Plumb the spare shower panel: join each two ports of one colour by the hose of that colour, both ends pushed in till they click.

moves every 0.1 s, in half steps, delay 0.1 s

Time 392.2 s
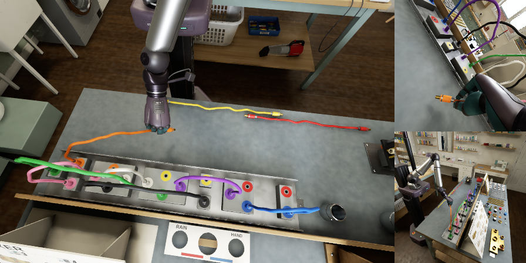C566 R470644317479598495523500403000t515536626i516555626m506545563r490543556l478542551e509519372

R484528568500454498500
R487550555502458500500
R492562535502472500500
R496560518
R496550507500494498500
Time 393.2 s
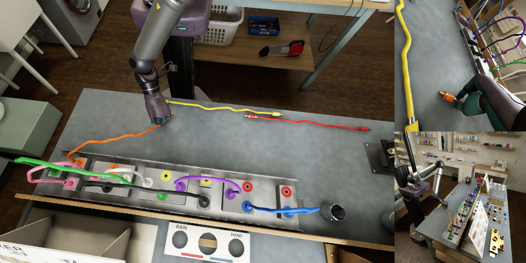C566 R468659330483598489555500416000t515536626i516554626m506545563r490543556l478542551e505535357

Rt503534485i506468484
Rt502524490i504478490m500499503r500499502l500499501
Rt501505496i501498497m500499506r500498506l501499503
Rt500491498i499512499m500498508r500498509l501498507
Rt499489499i498515499m500499508l500499505
Rt500487500i498515499m500500505
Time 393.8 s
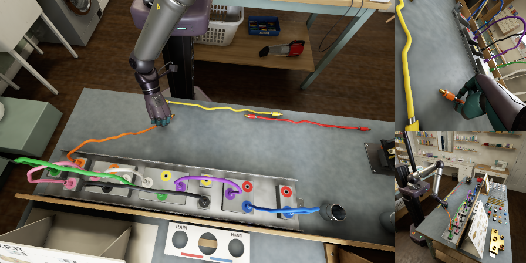C566 R468659330483598489555500416003t515533624i516559625m506543570r490541563l479540556e505535357

Rt500494500i499507500r500500502l500500502
Ri500501500m500501502
Rt500501501m500500501
Rl500500501
R500494502t500501500i500499500
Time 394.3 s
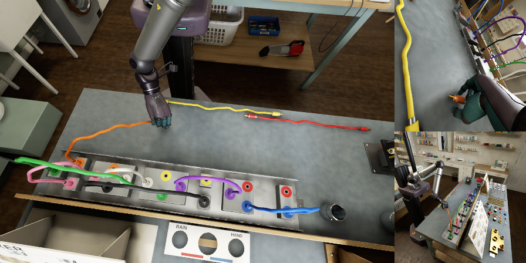C566 R468659330483598489555500416017t515524624i515569625m506544574r490541566l478540558e506535357

R501474504e507476516
R501452504500504500500l501499501
R503446505498520502500
R503456505500538502500
R505472503500554502500
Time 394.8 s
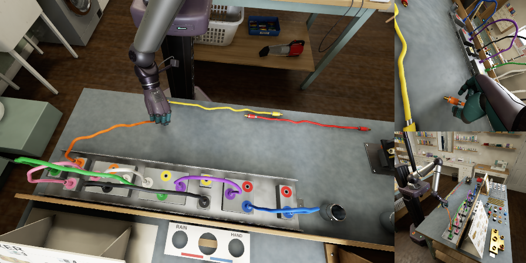C566 R468652330482598489550500413016t515525624i515569625m506543574r490540566l479539560e506528362

R504484501500564502500t500503500i500497500
R502490500500570502500t500506499i500494499l500500499e559490557
R500494502500570502500t500502500i500497500l500501500
R500494500500570502500t501508498i501492498m500500499r500500499l500500499
R502494500500570502500t500498501i500502501m500500501r500500501l500500501
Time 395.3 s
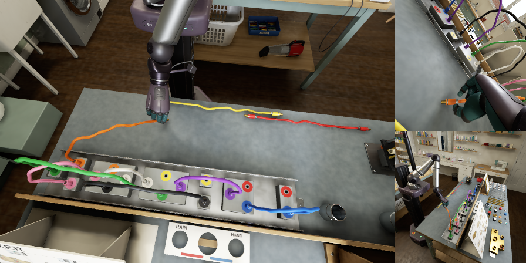C566 R469649331478598500503500400010t515529624i515565625m506543574r490540566l479539559e516523374

R502494500500572502500t501509498i501492498m500500499r500500499l500500499
R502494500500572502500t499497501i499503501m500500501r500500501l500500501
R500494502502570502500t499497501
R500494500502570502500
R498494502502570502500
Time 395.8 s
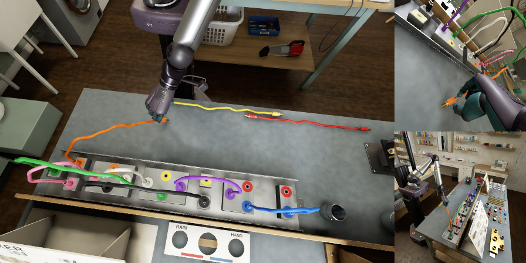C566 R469648331480597512452500413009t515530624i515564625m507543574r490540566l479539560e529527385

R500494502502570502500t500499500i500501500
R500494502502570502500
R498496502502570502500e529552500
R498496502502570502500l500500499
R498496502504570501500
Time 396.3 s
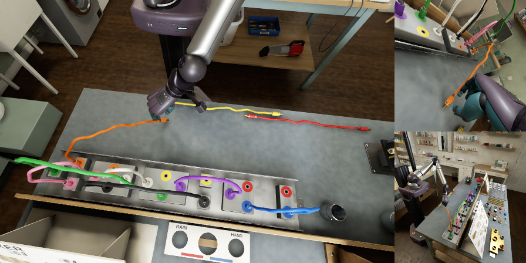C566 R470647331488597521414500449011t515528624i515565625m507543575r490540566l479539560e540538390

R498494502504572501500
R497494503502572500500
R495494503502570500500
R497494503502570500500
R497494503502570498500
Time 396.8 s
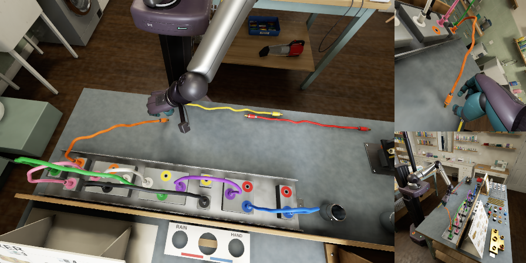C566 R470647331500597526400500500011t515528624i515565625m507543575r490540566l478539559e539546383

R497494505502570498500
R497494505502570498500
R497494505502570498500
R499494506502570498500e460514450
R499494506503570497500
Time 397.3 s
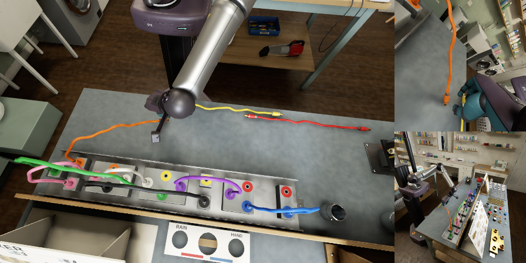C566 R470645332514596523414500551011t515528624i515565625m507543575r490540566l478539559e532549372

R501494506503568497500
R501494506500560498500
R506502510500542498500
R511508513500522498500
R510510510
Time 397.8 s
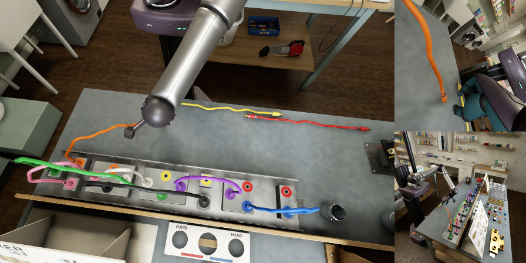C566 R471645332524596516444500583011t515528624i515565625m507543575r490540566l478539559e524550363

R505506507500502500500
hold
hold
hold
R490494498494502509500
R481492494490504516500
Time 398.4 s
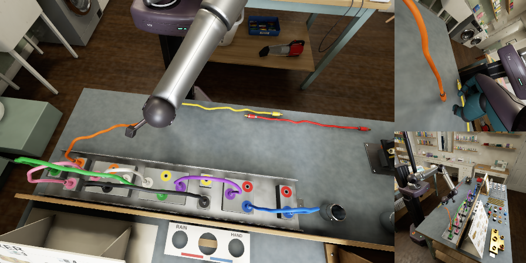C566 R473646333524596516445500584011t515528624i515565625m507543575r490540566l478539559e524551363

R472492489488504518500
R468496488491502512500
R475498492
Re501512496
hold
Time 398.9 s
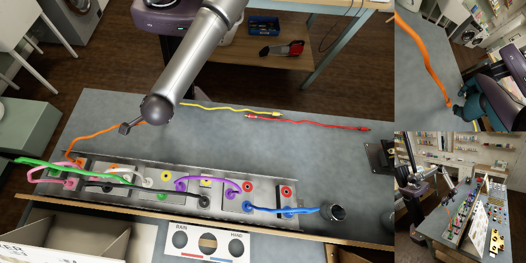C566 R467645331515598509447500585011t515528624i515565625m507543575r490540566l478539559e526552364

hold
hold
R500522502500502500500
R500546500
R500558500
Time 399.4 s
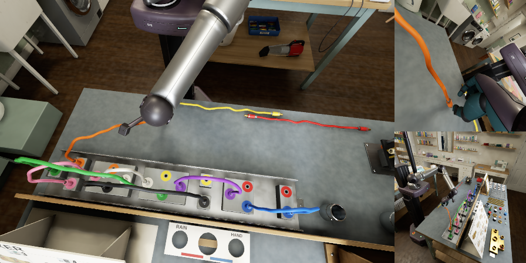C566 R467647331515598509448500585011t515528624i515565625m507543575r490540566l478539559e526553364

R500550500
R499530504
R499514504
hold
hold
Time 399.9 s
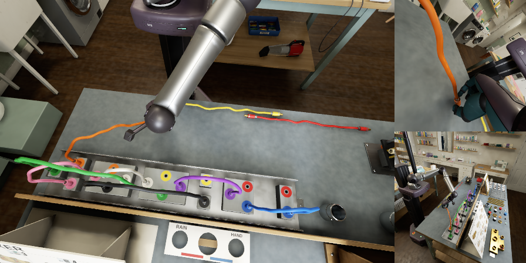C566 R467656330515598509448500585011t515528624i515565625m507543575r490540566l478539559e525558361

Rt500505500i500497500
hold
Rt500505500i500496500
Rt500505500i500496500
Ri500496500
Rt501505499i501496499
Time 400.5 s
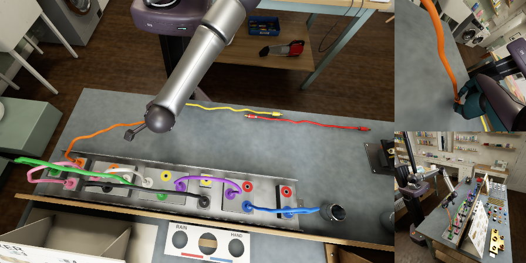C566 R467656331515598509448500585004t515533625i515562625m507543575r490540566l478539559e525559361

Rt502516494i503484494m500500497r500500497l500500498
Rt503527488i505474488l501500497
Rt503529486i505472486m500500497r500500497
Rt503529487i505472487m500500497r500500497l501501497
Rm500500497r500500497
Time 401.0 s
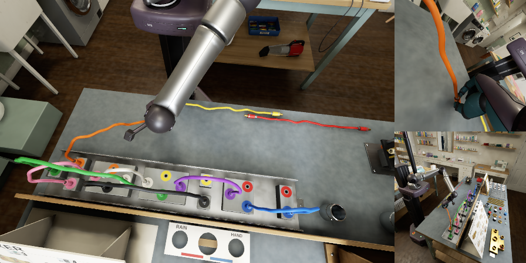C566 R467656331515598509448500585001t515536624i516560625m507544571r490540563l479539557e525559361

Rm500500497r500500497l500501498
Ri505472486m500500497r500500497l500500498
hold
Rm500500497r500501497l500501498
hold
Rt504529487m500500497l500501498
Rr499501499l500501499
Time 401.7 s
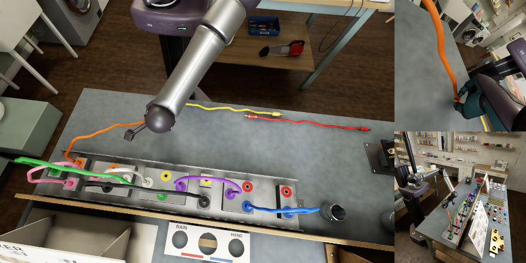C566 R467656331515598509448500585001t515536624i516560625m507544566r491541557l479541552e525559361

R498494500
R495474495497498503500t504527488i504474488m500501498r499501499
R487452485494496509500t504526489i504475489r500501499
R474444463485492521500t504525489
R460448444478486532500r500501499e528512523
R452462432473482539500t504524490e530528521
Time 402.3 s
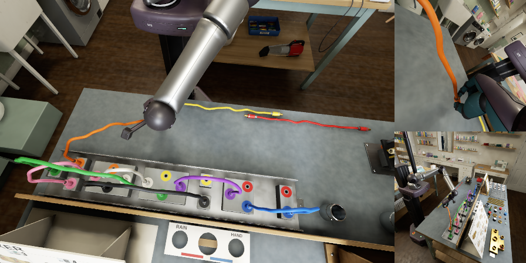C566 R465650327510599506446500584001t515536624i517560625m507545562r490542556l478542551e526556363

R453472430470482542500e532542522
R455478430468482542500
R454482434466482541500i503476489
R454482434464480539500
R451482435464480539500
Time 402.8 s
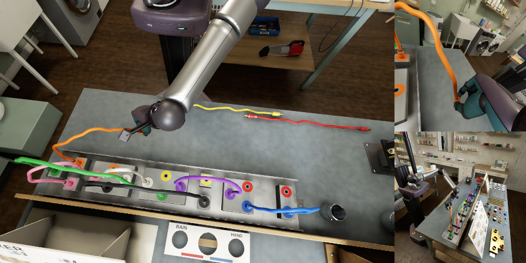C566 R454643311481597483435500576001t515536624i517560625m507545562r490543556l478542551e533564368

R448484433462480539500
R443486427463482537500
R434490421466484531500
R431496418472486524500
R436504430482490516500t505523490e462558467
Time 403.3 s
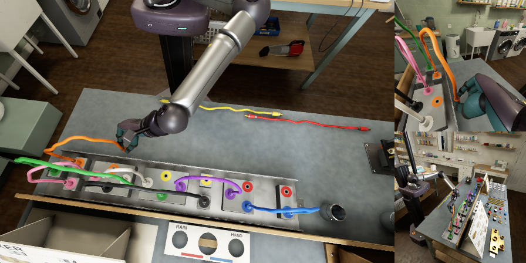C566 R442640294460580455425500567001t515536624i518560625m507545562r490543556l478542551e535577370

R450512450
R471510473
R486506491498500500500
hold
hold
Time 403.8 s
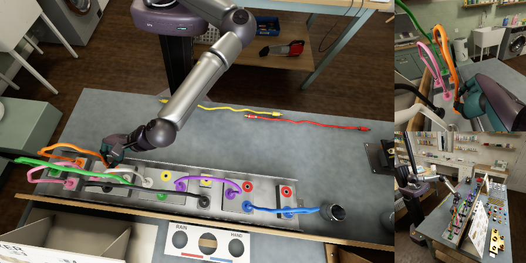C566 R433641283457573447423500563001t516536624i518560625m507545562r490543556l478542551e529585364

R498498502
hold
R498500502505500495500
R496502501510500492500
R496504499515500489500
R496506499515500487500t505524490
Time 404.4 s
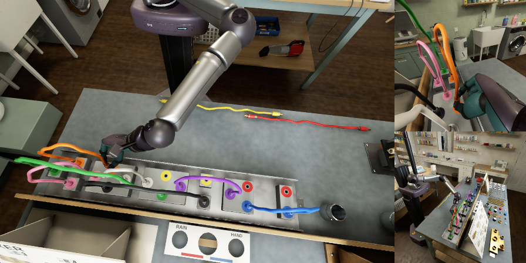C566 R433641283458575449423500564001t516536624i518560625m507545562r490543556l478542551e528584363

R496508501
R498508502
R497510503
R499510504
R497510503
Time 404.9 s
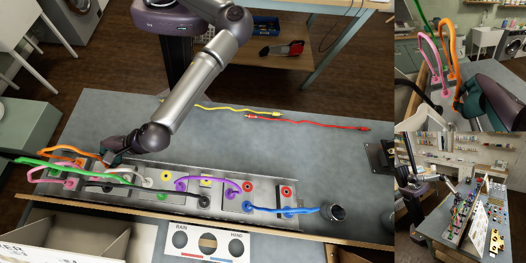C566 R432643283462581454423500564002t517536624i518560625m507545562r490543556l478542551e525581360

R500506502
R500506502
hold
hold
R498504502
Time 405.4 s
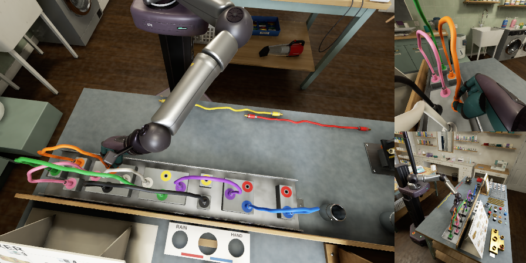C566 R433644283462580454423500564002t518535624i518560625m507545562r490543556l478542551e525582360

hold
R498506502
R500510500
R502512500
R502516500
R502518500
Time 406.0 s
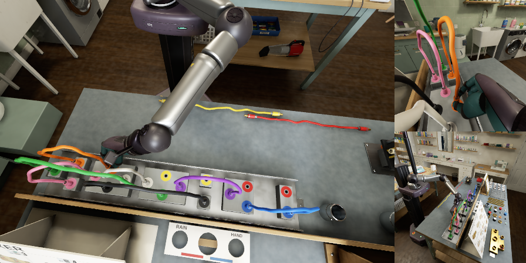C566 R433645283462580454423500564002t519535624i518560625m507545562r490543556l478542551e525582360

hold
hold
hold
R498504498
R498492498t501524490i502477490
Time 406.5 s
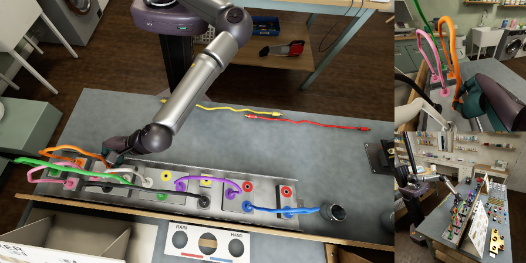C566 R433645283462580454423500564002t519535624i518559625m507545562r490543556l478542551e525582360

R498484498
R498478500
hold
hold
Rt500524490
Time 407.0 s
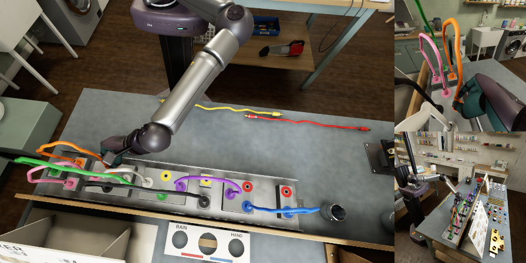C566 R433642282462581454423500564001t519535624i516559625m507545562r490543556l478542551e525580360

hold
hold
R499502506
R498506510t499524490
R500508510
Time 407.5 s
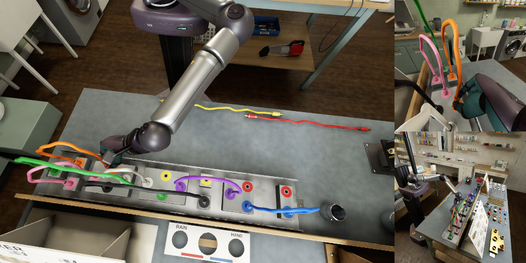C566 R433642283462581454423500564001t519535624i516559625m507545562r490543556l478542551e525580360

R498510508
R499510504
R498512502
R498510502
R497508503t499523491
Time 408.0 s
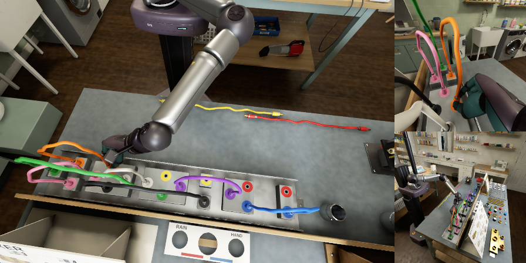C566 R433644284462581454423500564001t518536624i516560625m507545562r490543556l478542551e525581360

R499504504
hold
hold
hold
R498506498
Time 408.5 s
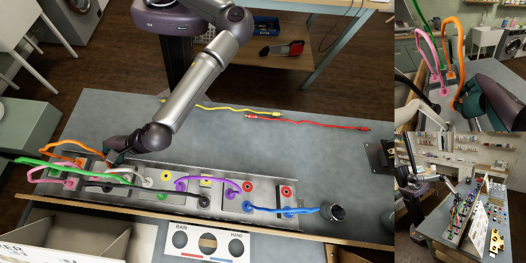C566 R433645284462581454423500564002t518535624i516560625m507545562r490543556l478542551e525581360

R497510493t498524490
R497514493
R499516496
hold
hold
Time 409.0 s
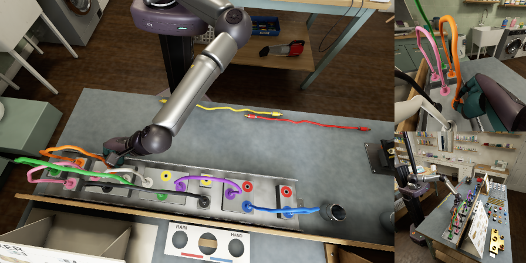C566 R433646283462580454423500564001t516536624i516560625m507545562r490543556l478542551e524583360

hold
hold
R500514500t500527488i505472487
R500520500t501534483i507466481
R500524500t502535482i507465480
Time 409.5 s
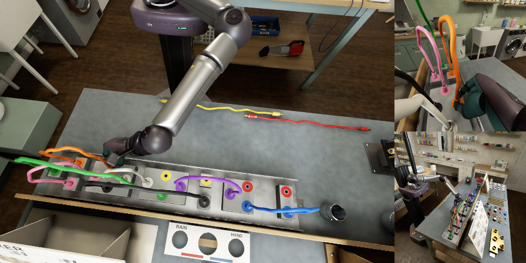C566 R433646283462580454423500564001t516536624i516560625m507545562r490543556l478542551e524583360

R500528502
R500532500t504536481i506466481
R500534500
R500530498
hold
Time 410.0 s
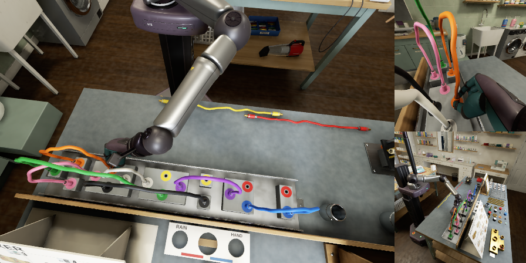C566 R433648283462580454423500564001t518536624i517560625m507545562r490543556l478542551e524584360

R500526498
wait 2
R498512500
R498500502t500527488i504473488
R498494502t500510497i501490497
R497490503t500499500i500501500
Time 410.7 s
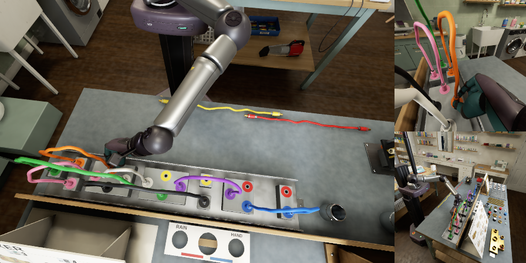C566 R433648283462580454423500563001t519537624i517560625m507545562r490543556l478542551e524584360

R499490504t501497500i501503500
R501490506t501496500i500504500
R514488522t499490500i500508500m500499505r500498504l501498502
R527486541500498498500t498491500i499506500m500499506r500499504l500499503e536490531
R540482558508486494500t497494500i499503500m500500506r500498507l501498506
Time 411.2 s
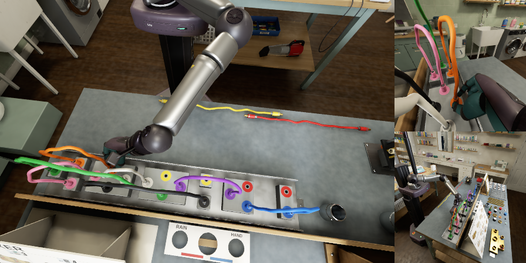C566 R434647284463581454423500564009t519531624i516565625m507544563r490542557l478541552e525582360

R544482570517472489500m499500506
R539486573526458485500i499499500m499500506r500500504l500500503
R533492571530450484500t499500500m500500502r500500502l500500502
R528494566535446483500m500500502r500500502l500500502
R524496557534448487500m500500502
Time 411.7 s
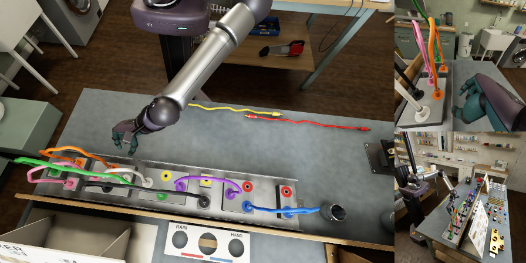C566 R443644298479589459411500545016t516525624i515569625m506543572r490541564l478540558e535568370

R516496539525462491500m500500502e479408503
Rr500500501e467420492
Re458430484
Re457438484
Re458446484
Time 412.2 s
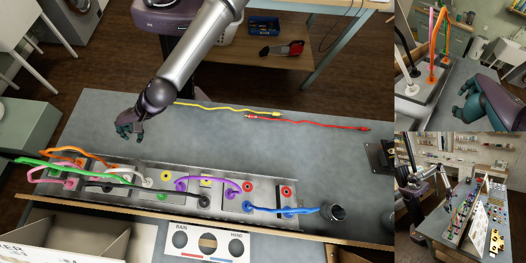C566 R447644306493595470402500522016t515525624i515568625m506543574r490541566l478539559e530548370

Re458450486
Re456454486
Re454456485
R501500506502496498500e453456489
R506498520515480497500t500510498i501490498m500500499r500500499l500500499e458452496
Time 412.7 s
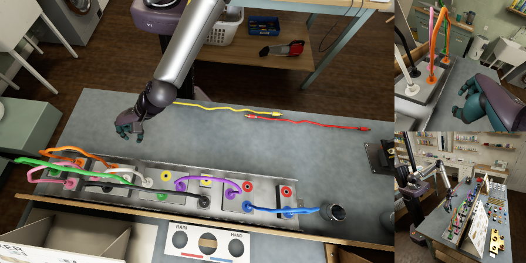C566 R447644305493595470402500522016t515525624i515568625m506543574r490541566l479539559e521536367

R515498534527462498500t500503500i500497500m500500501r500499500l500499500e464450506
R518498545535450498500t501513497i502487497m500500499r500500499l500500499e470450514
R522500548537444500500t500498501i500501501m500500501r500500501l501500501e474456515
R522500546538444503500t501511497i502488496m500500498r500500499l501500499e480464516
R522500546538444505500t499494502i498507502m500500501r500500501l500500501e488470518
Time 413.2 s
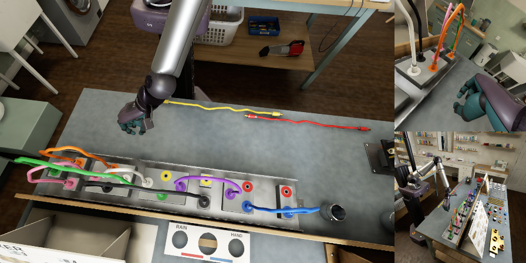C566 R450644313500599487400499496002t516534622i516558624m506543574r490540565l478539559e513526368

R522500546537444509500
R524502547537444510500l500500501
R526500547535444516500
R526502547535444518500
R526502547532444522500t500499500i500501500
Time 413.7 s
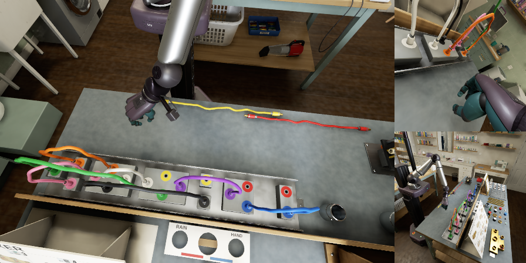C566 R455644323492599514411499454010t515529624i515565626m507543575r490540566l478539560e513521373

R528502549530444523500
R529502552529444527500
R531502554526444529500
R530504556524446530500
R531506561519446533500
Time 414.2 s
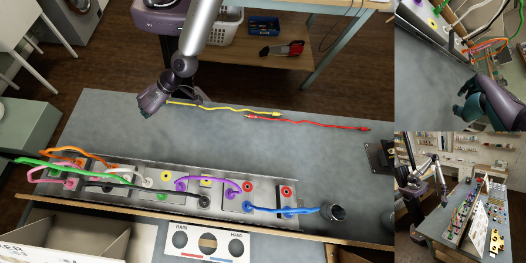C566 R461644334465590527438500421011t515528624i515565626m507544575r490540566l479539560e526525383

R532506565517444535500
R533506569514444536500
R535510572511448533500e581584646
R531516569507456530500e560580639
R524526557504470519500e538562601
